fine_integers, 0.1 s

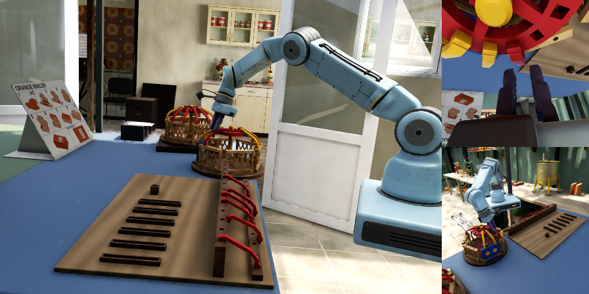R 709 -193 167, 20 29 -93, -82 57 0, 17. Base. Camera 188 1093 393, 35 -91 -21, -93 -37 7
70905,-19293,16731,-13028,24880,2378,1678,0,0,0

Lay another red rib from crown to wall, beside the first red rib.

69784,-17670,18252,-14712,24040,2687,1679,-17,-7,3
